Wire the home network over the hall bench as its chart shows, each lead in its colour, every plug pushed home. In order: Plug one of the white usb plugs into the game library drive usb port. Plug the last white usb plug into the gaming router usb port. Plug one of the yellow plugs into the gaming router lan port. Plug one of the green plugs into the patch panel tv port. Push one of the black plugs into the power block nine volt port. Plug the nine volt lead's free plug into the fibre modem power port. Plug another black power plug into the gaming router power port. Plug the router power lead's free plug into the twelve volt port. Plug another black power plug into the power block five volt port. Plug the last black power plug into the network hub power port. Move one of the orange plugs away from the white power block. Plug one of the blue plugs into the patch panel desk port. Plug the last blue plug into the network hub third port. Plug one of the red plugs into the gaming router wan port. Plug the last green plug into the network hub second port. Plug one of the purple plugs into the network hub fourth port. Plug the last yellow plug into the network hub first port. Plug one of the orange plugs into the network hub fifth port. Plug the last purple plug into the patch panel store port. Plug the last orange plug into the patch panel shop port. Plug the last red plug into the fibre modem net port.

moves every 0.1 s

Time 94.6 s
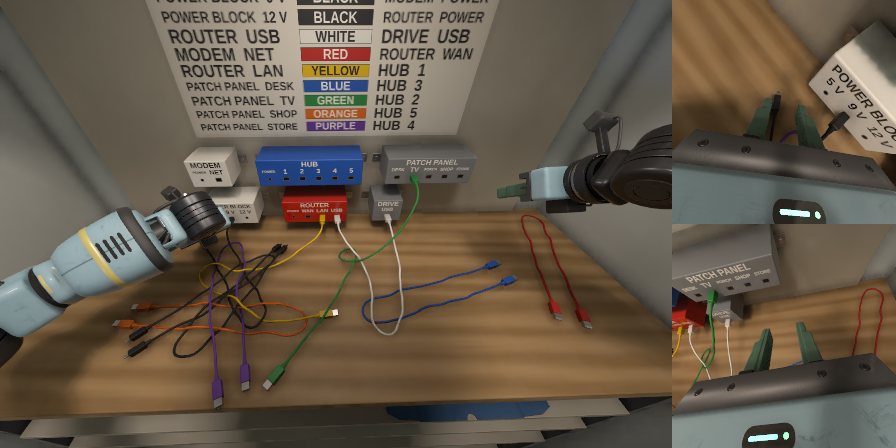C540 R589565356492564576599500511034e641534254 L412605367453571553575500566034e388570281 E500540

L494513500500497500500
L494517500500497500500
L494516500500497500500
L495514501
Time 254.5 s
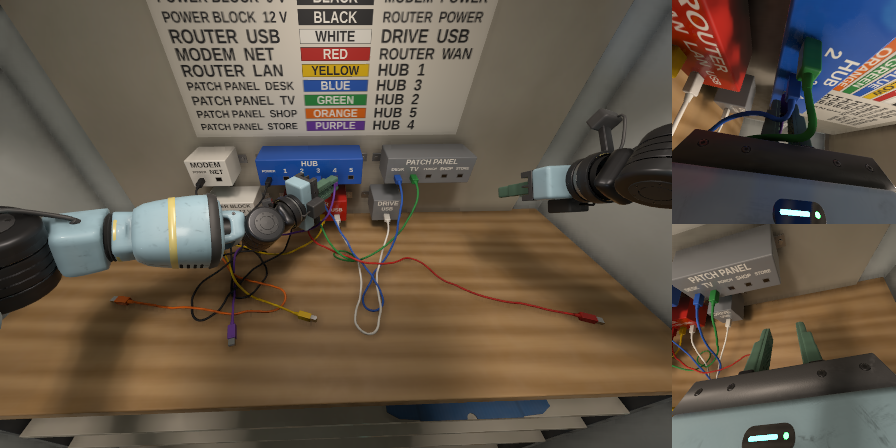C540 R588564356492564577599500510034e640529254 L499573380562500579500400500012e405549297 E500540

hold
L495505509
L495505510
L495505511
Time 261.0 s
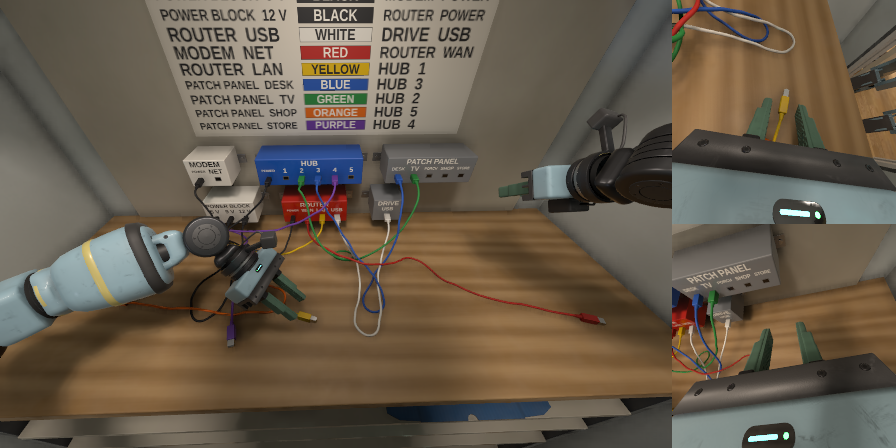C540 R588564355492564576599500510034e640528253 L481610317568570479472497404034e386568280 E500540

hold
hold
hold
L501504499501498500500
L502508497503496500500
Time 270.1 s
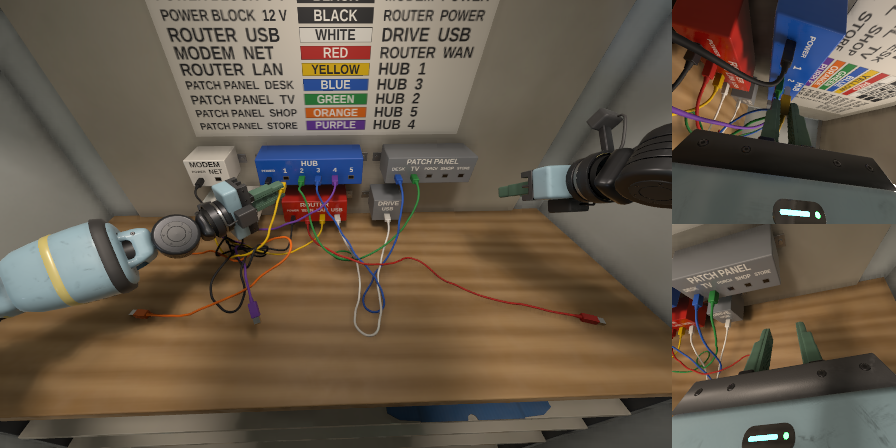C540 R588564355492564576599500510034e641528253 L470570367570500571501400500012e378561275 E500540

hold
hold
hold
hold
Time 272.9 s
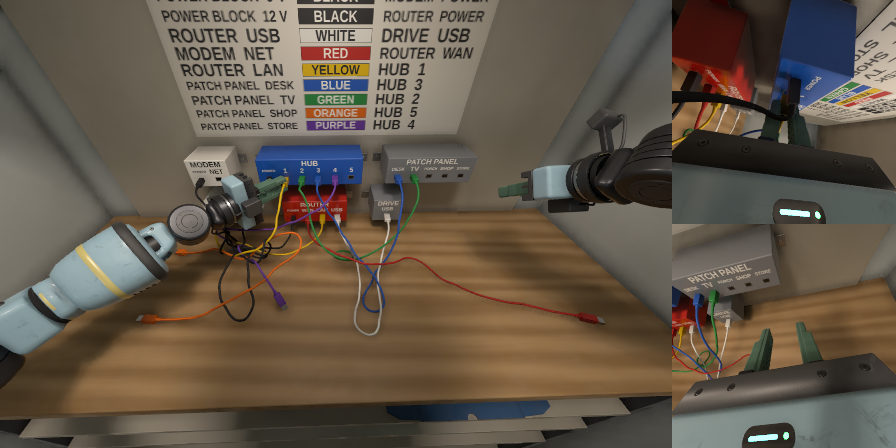C540 R588564355492564576599500510034e641528253 L470572378571500571500400500012e387577277 E500540

L498501513499499500500
L500501502500499500500
L499501502
L500501502499500500500
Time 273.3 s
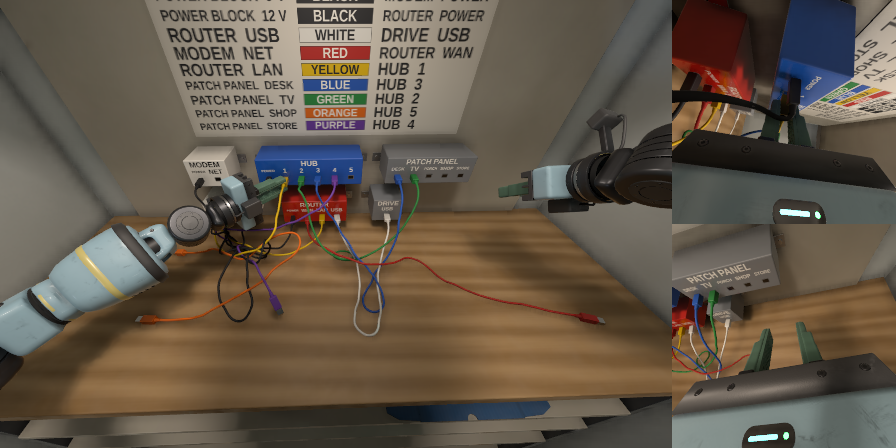C540 R588564355492564576599500510034e640528253 L470572378570499571500400499012e386577276 E500540

hold
hold
hold
hold
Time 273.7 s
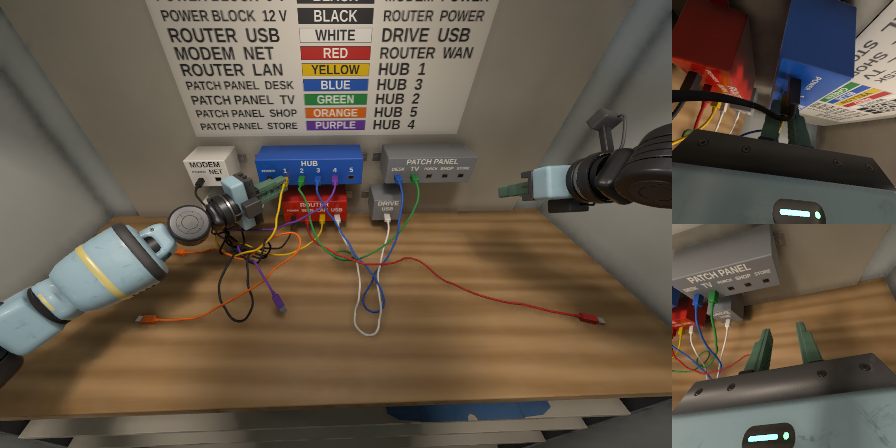C540 R588564355492564576599500510034e640528253 L470572378570499571499400500012e387577277 E500540

hold
hold
hold
hold
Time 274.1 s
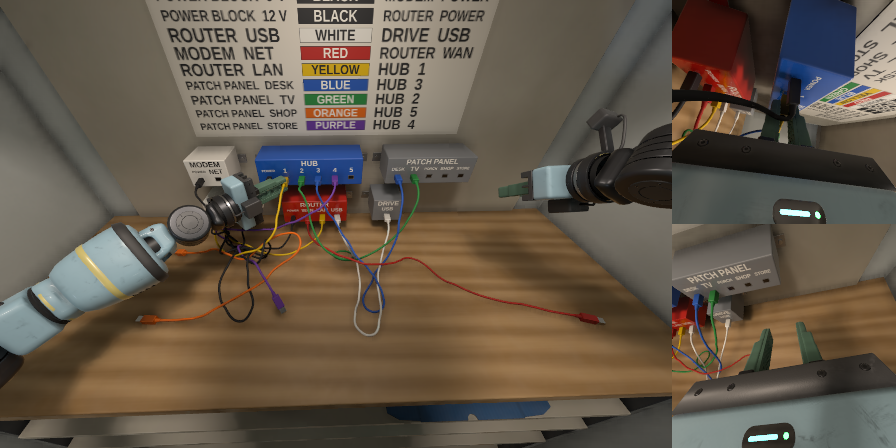C540 R588564355492564576599500510034e640528253 L470572378570499571499400500012e387577277 E500540

L501500502499499500500
L505499503499497500500
L504499503500495501500
L503499504500496501500
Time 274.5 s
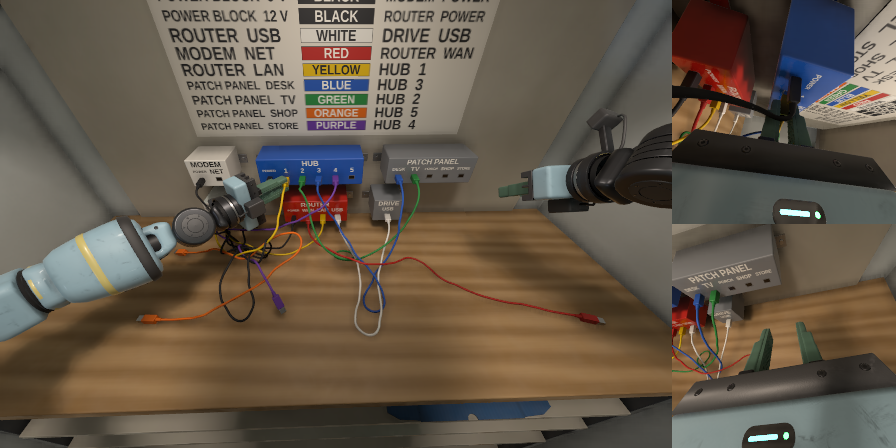C540 R589564355492564576599500510034e641528253 L470573378567499574499400500012e384565280 E500540

L503499504500497500500
L505497504500501499500
L503498504500504499500
L503498504500505500500
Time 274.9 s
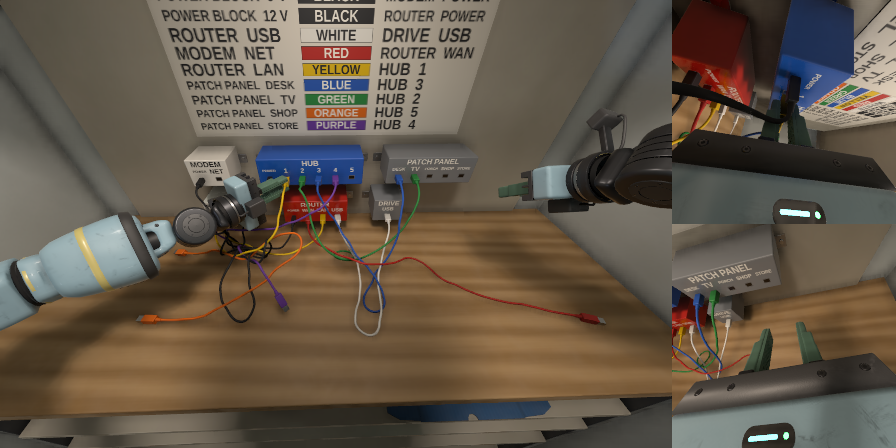C540 R589564355492564576599500510034e641528253 L470573378567500574499400501012e384565280 E500540

L505497504501505500500
L502499505500505500500
L496501506500504499500e522546492
L494502506500505499500e520533496
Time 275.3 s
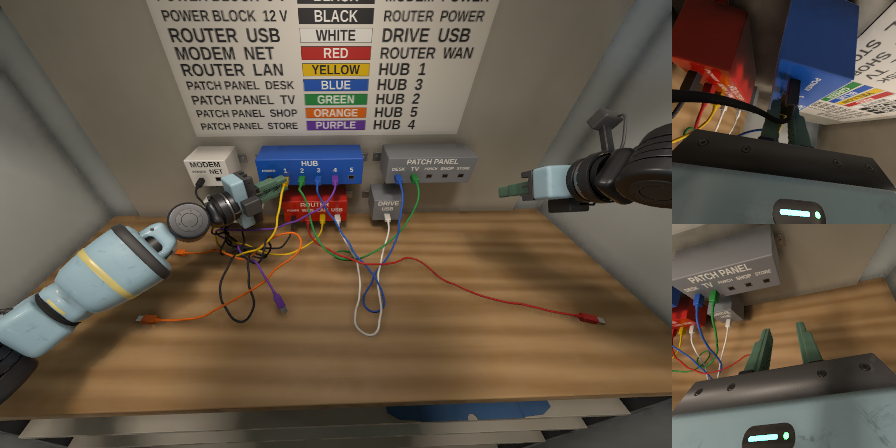C540 R589564355492564576599500510034e641528253 L470572378573500569500400501012e390583276 E500540

Le512515500
L498502507500496500500
L499501507500492500500
hold
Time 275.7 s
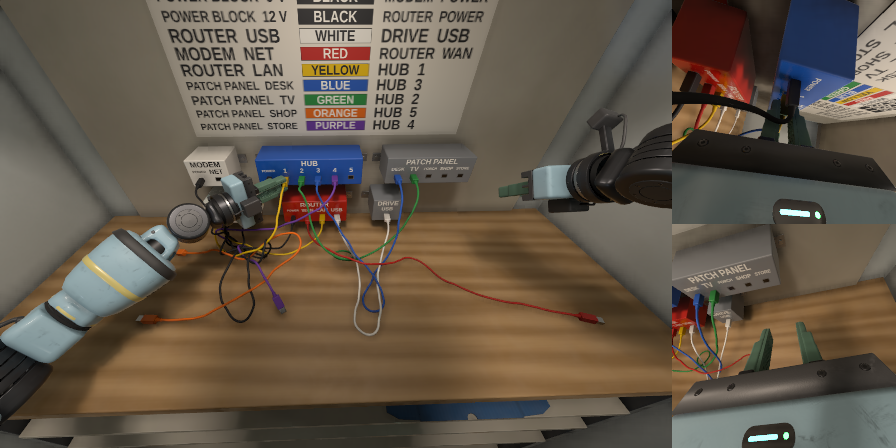C540 R589564355492564577599500510034e641528253 L470572379572500570500400500012e390583276 E500540

L498501506
hold
hold
hold
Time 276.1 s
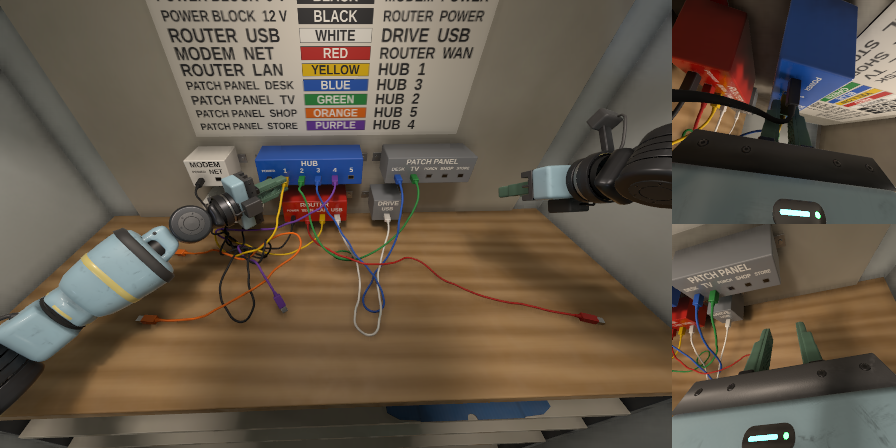C540 R588564355492564576599500510034e640528253 L470572378571500570500400500012e390582276 E500540

hold
hold
hold
L498501508
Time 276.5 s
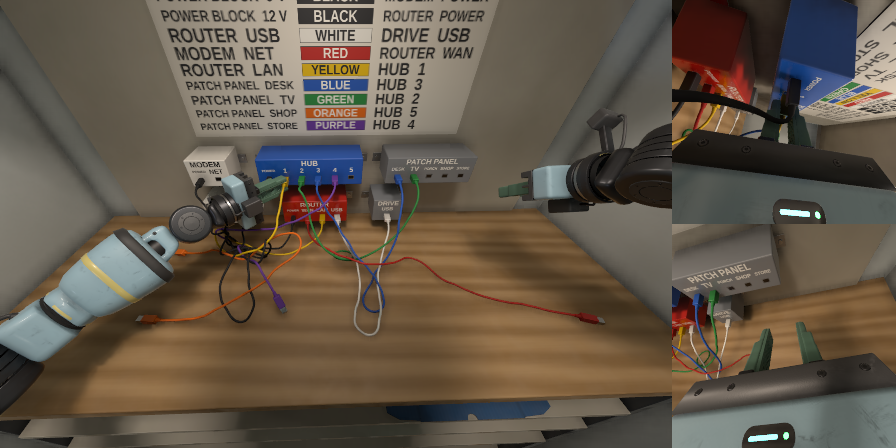C540 R588564355492564576599500510034e640528253 L470572378571500570500400500012e390582276 E500540

L498501509
L498501510
L498501512
L498501513
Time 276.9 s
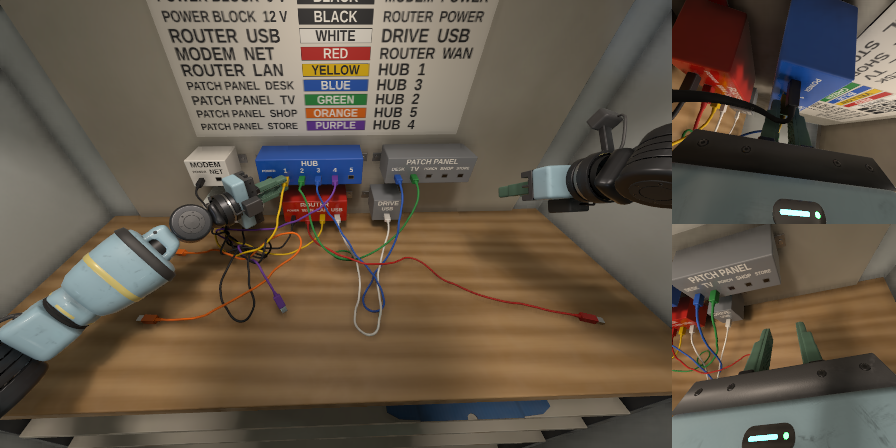C540 R588564355492564576599500510034e640528253 L470572379571500570500400500012e391583277 E500540

hold
hold
hold
hold
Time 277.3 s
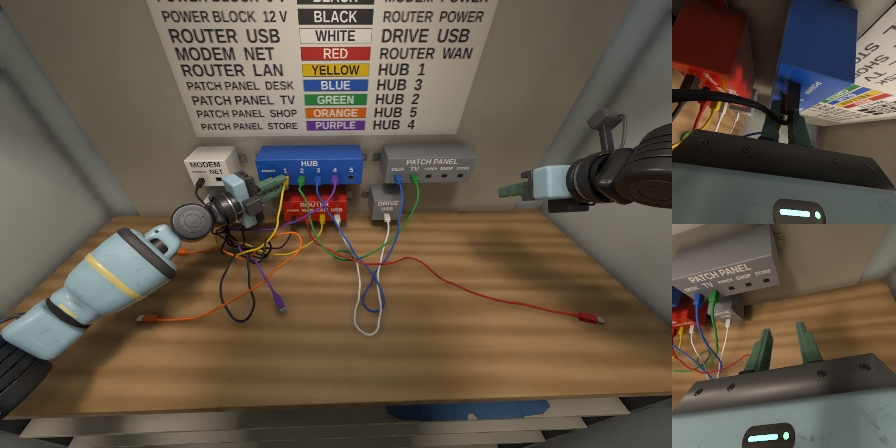C540 R588564356492564576599500510034e640528253 L470572380571499570500400500012e391583277 E500540

hold
hold
hold
hold
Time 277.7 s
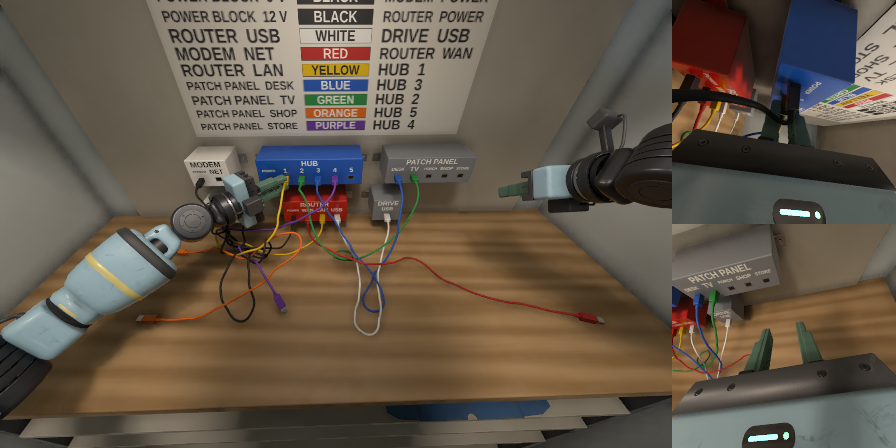C540 R588564355492564576599500510034e640528253 L470572380571499570500400500012e391583277 E500540

hold
L499501506
L499501502
L499501501499499500500
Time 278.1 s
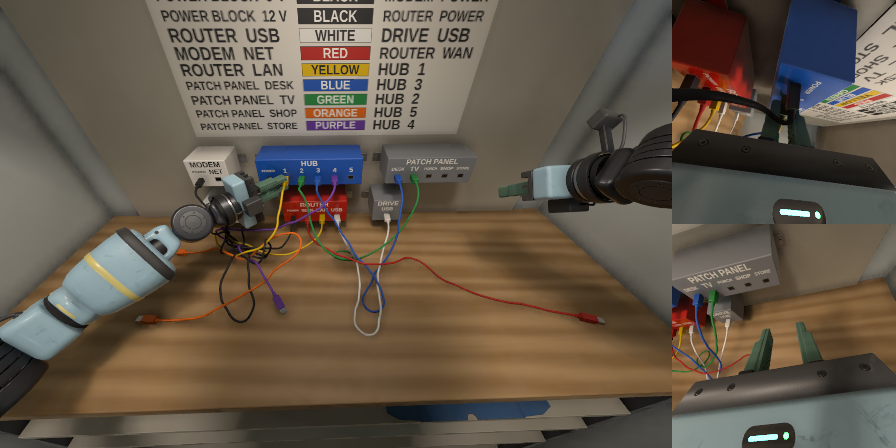C540 R588564355492564576599500510034e640528253 L470572379570499571499400500012e390582276 E500540

hold
hold
hold
hold
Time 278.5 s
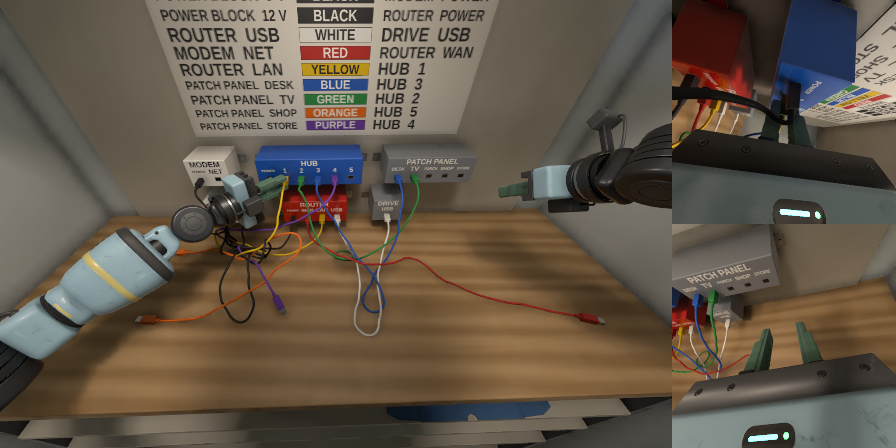C540 R588564355492564576599500510034e640528253 L470572379570499571499400500012e390581276 E500540

hold
L498501501500500500514
hold
hold
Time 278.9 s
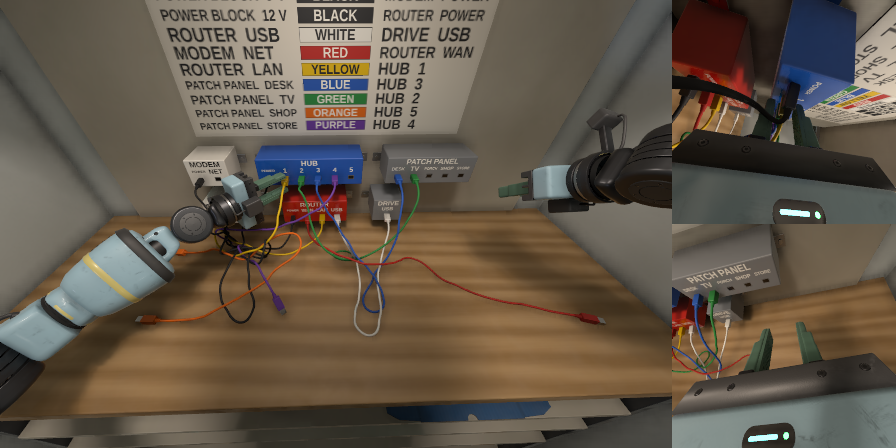C540 R588564355492564576599500510034e640528253 L470572379570499571499400500026e390582276 E500540

hold
L494500495
L482500484
L480499480500501506500
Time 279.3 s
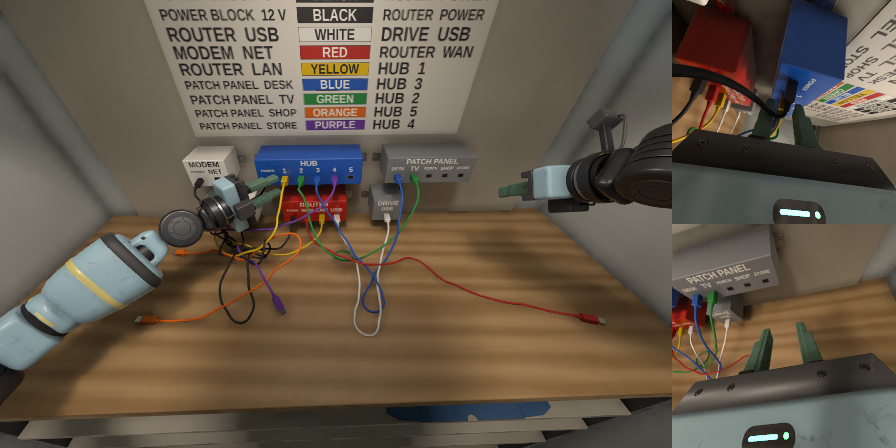C540 R588565355492564576599500510034e640528252 L465573375570500571500400500026e386582273 E500540

L489496484500501514500e476469494
L498493490500501520500e486471501
L499495491500501525500
L497494490500500529474
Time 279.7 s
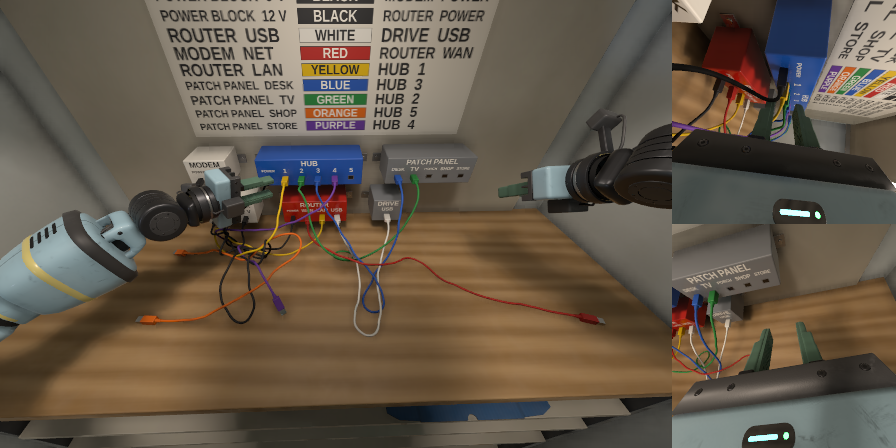C540 R588565355492564576599500510034e640528253 L463571370567522571532405500026e379571272 E500540

L495494490500500531500
L495493490500500531500
L496493490500500531500
L496493490499500531500
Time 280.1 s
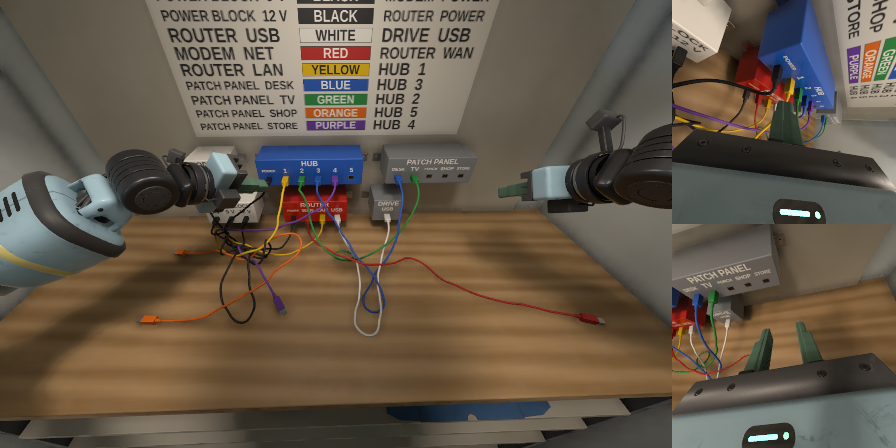C540 R588565355492564576599500510034e640528253 L460568366549550571571429500000e379561275 E500540

L494492490499500531500e507471514
L490493490498499530500
L480496492497493528500
L470500494495487524500
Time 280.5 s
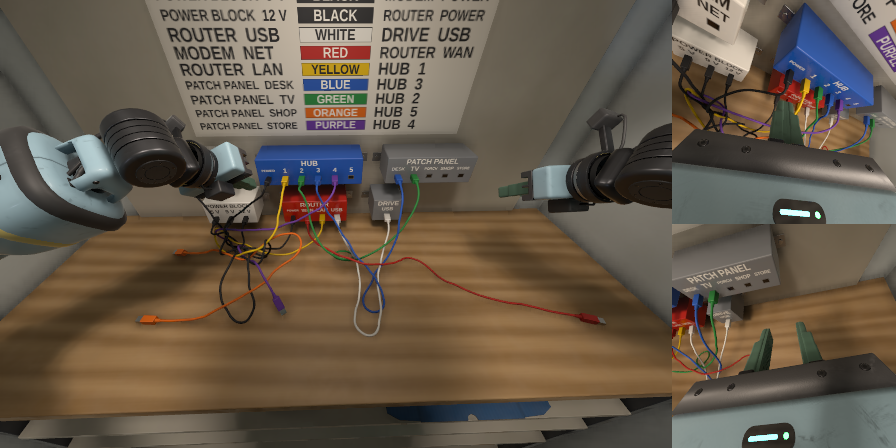C540 R588564355492564576599500510034e640528253 L453565362519567571593465508000e382550281 E500540

L458504497492479517500
L450506498490474511500e503488503
L447505498490472507500e501489501
L447505498490471505500e502491502
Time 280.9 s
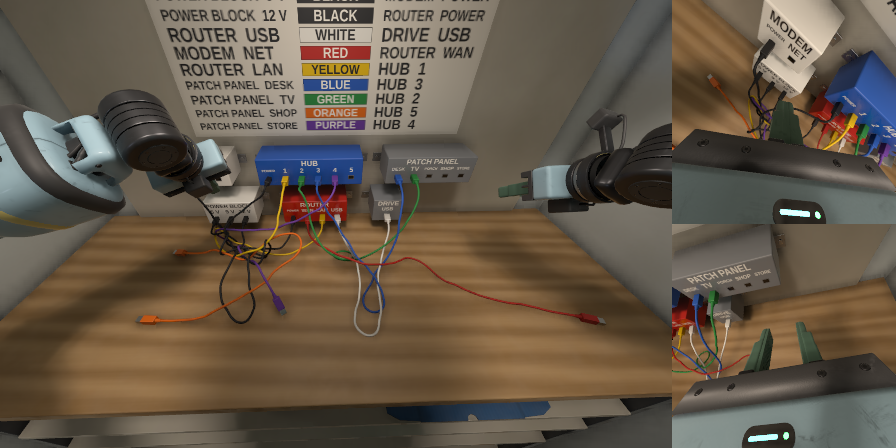C540 R588564355492564576599500510034e640528253 L432566361483577562587483546000e383544282 E500540

L449512497489471504500e503496503
L452522496489472503500e504502503
L460537497491477502500e501510501
L469550497493482501500
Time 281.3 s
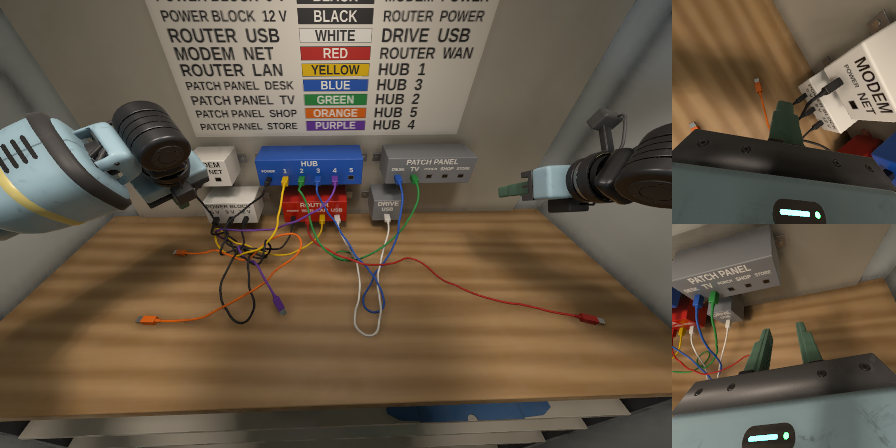C540 R588565355492564576599500510034e640528252 L414578359460583539564494576000e384545283 E500540

L474557497494485501500
L477553499495487500500
L480549501496491500500
L483540503498494500540e501513498
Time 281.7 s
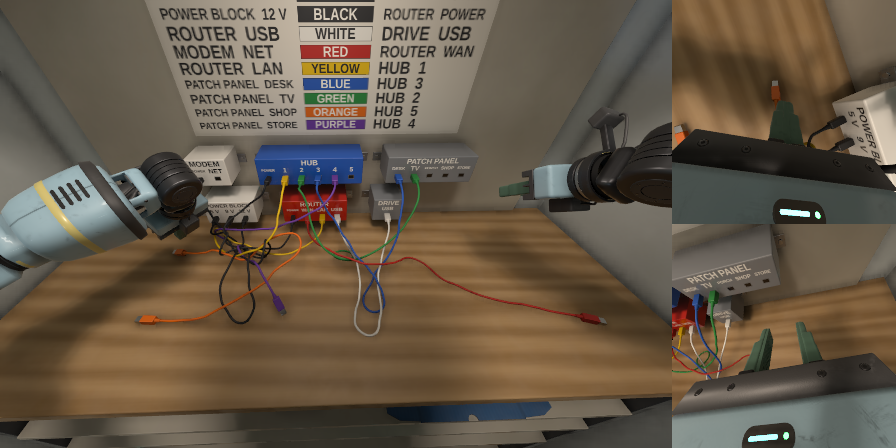C540 R588564355492564576599500510034e641528252 L405597359455585527551500586000e384554282 E500540

L487529504
L490520505
L495512503
hold
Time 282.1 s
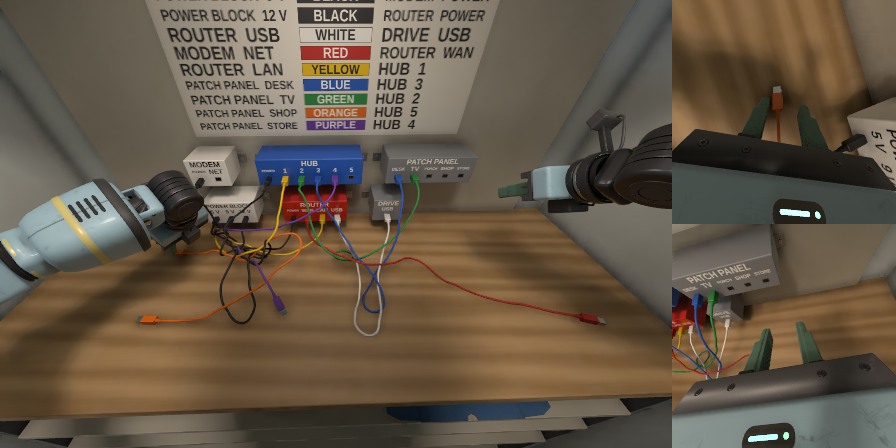C540 R589565355492564576599500510034e641528253 L400607360454585526549500587040e385558282 E500540

hold
L500500500
hold
hold
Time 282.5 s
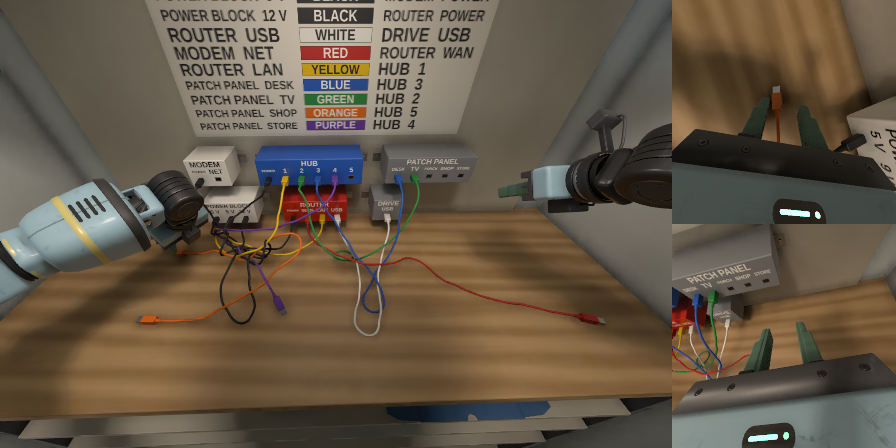C540 R588565355492564576599500510034e640528253 L400607361454585526549500587040e385558282 E500540

L496506498500494500496
L493512497500490499494
L493514498499491499500
L494511499499494499500
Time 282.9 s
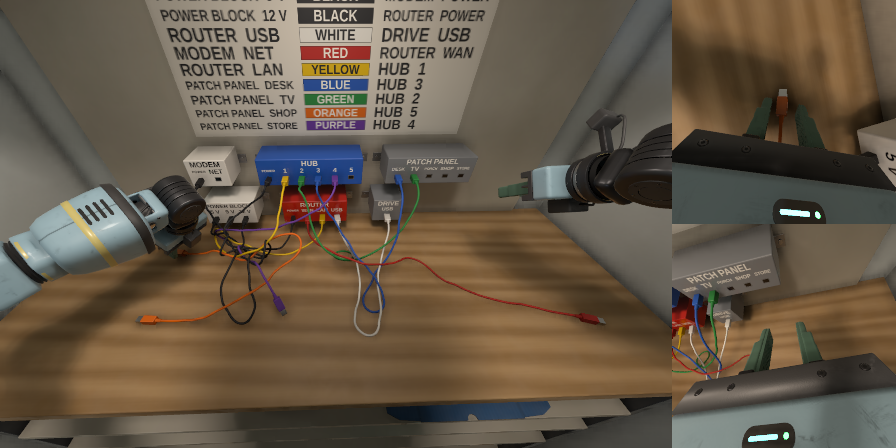C540 R588565355492564576599500510034e641528253 L398611360453586521540500592034e386560283 E500540

L496508499500497500500
L498506500
hold
hold
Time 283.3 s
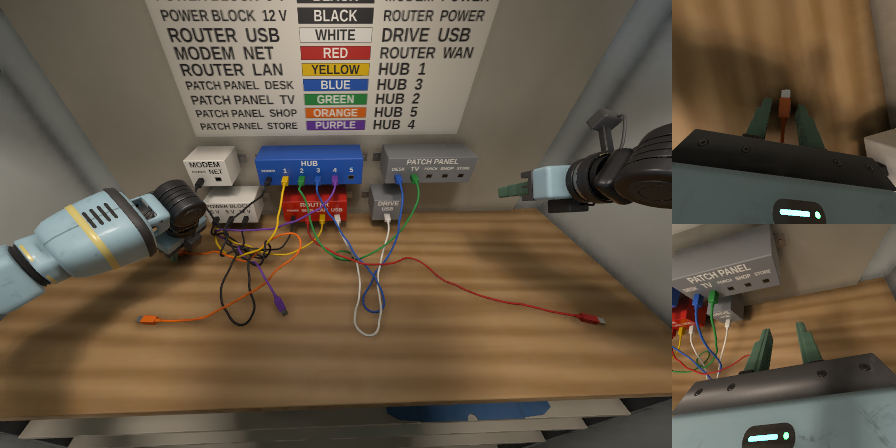C540 R588565355492564576599500510034e641528253 L397614360452586519538500593034e386561283 E500540

L500500500
hold
L500500500500500500466
hold
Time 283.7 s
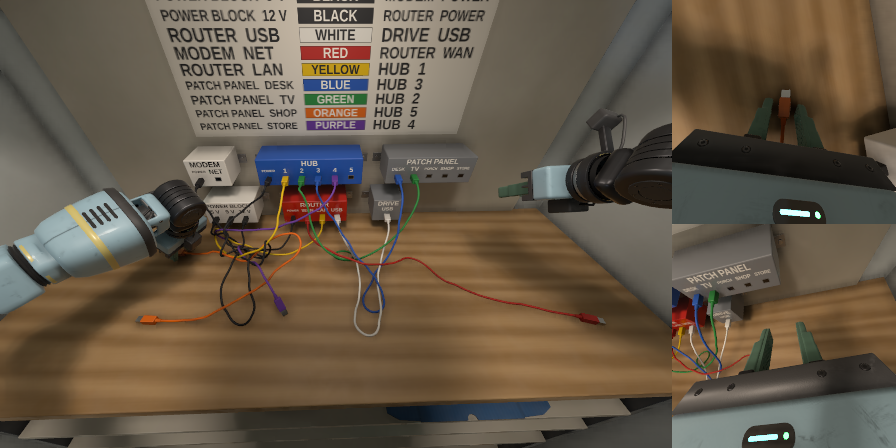C540 R588565355492564576599500510034e641528253 L397614360452586519538500593024e386561283 E500540

hold
hold
hold
hold
L505490498
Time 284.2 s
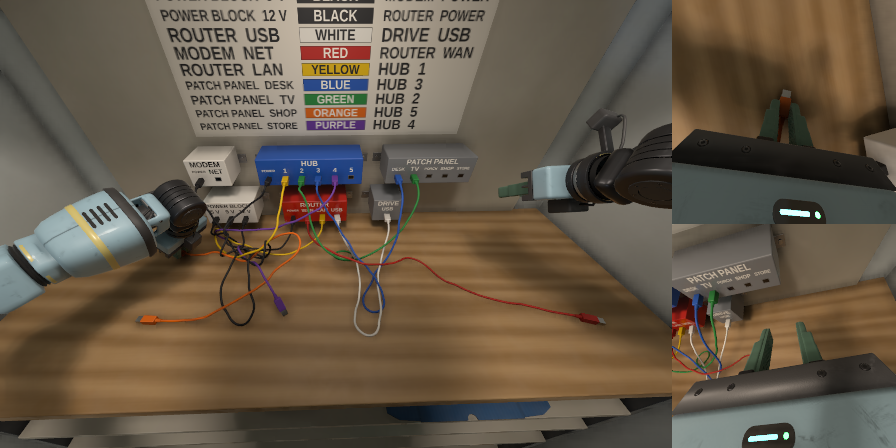C540 R588565355492564576599500510034e641528253 L397613359452586519538500593014e386561283 E500540

L512478495
L519464493e500485503
L524456490e502480506
L528449489e505480507
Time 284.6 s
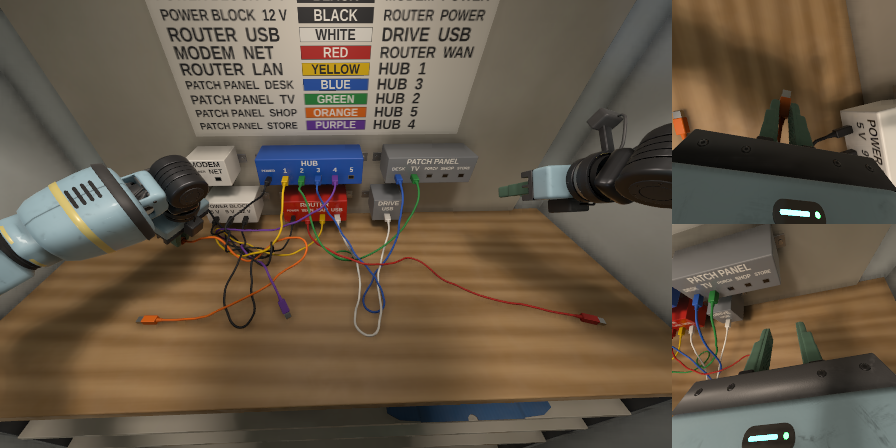C540 R588564355492564576599500510034e641528253 L406597356452585520538500593014e386555284 E500540

L532447489499501500500e509473510
L539449492500506501500e512461511
L545454495501511502500e516453511
L552459499502515503500e521451510
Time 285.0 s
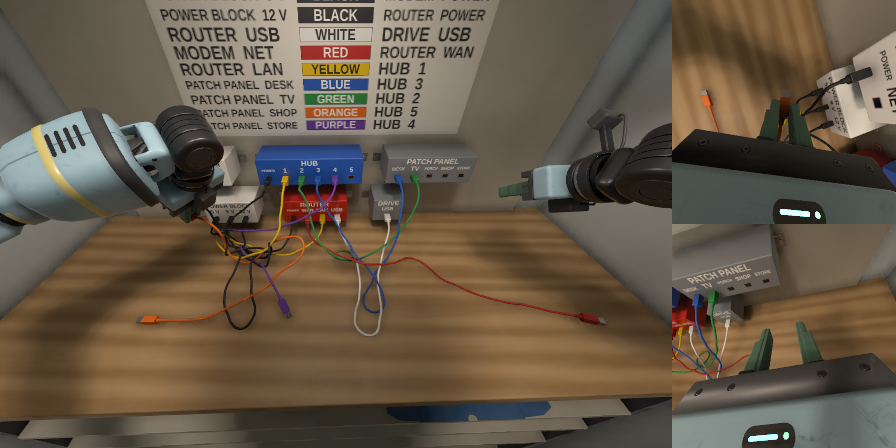C540 R588564355492564576599500510034e641528253 L423576353453584526548499588014e391540288 E500540

L556465502502519504500e528456511
L560475503503522504500e530468511
L563484504503523503500
L565493503504523503500
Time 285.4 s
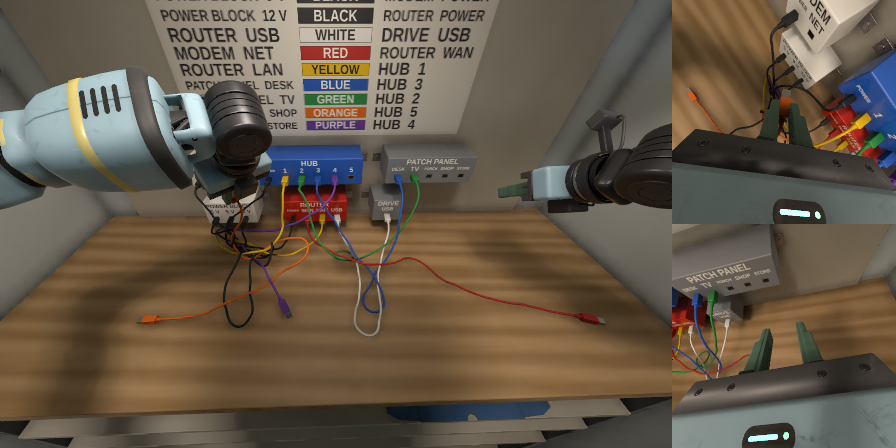C540 R589565355492564576599500510034e640528253 L449567355459580544573500568014e404526293 E500540

L568496503505524503500e532496512
L569499503505525503500e534496511
L564498503504523502500e532497509
L540499501503514500500
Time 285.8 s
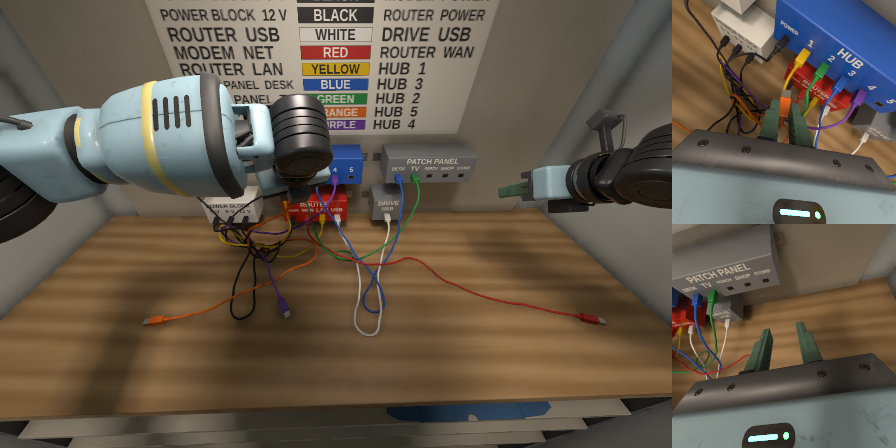C540 R588565355492564576599500510034e640528253 L474567357471576559591501542014e418525298 E500540

L515498500
hold
hold
hold
